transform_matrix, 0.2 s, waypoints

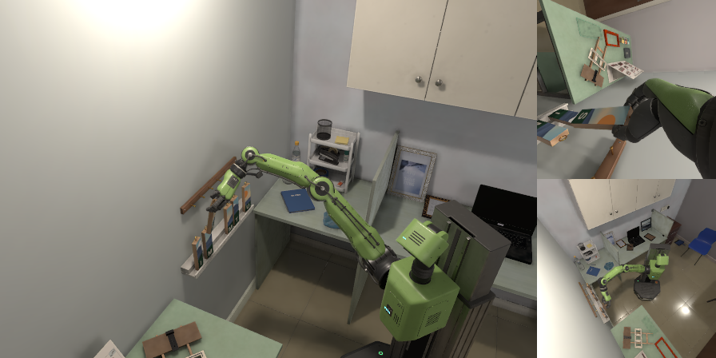R 570 -553 1091, 58 -40 -71, 51 85 -6, 44, tips 24 26 124, 21 82 125, 4 89 125, -10 38 59. Base. Camera 893 659 2050, -34 -75 -57, -91 41 1
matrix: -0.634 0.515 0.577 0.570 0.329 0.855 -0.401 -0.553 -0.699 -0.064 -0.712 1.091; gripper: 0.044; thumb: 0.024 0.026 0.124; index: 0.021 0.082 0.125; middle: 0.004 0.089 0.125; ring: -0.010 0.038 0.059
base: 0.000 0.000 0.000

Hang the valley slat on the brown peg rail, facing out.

matrix: -0.600 0.563 0.569 0.577 0.375 0.826 -0.421 -0.561 -0.707 -0.039 -0.706 1.091; gripper: 0.029; thumb: 0.024 0.035 0.122; index: 0.021 0.072 0.124
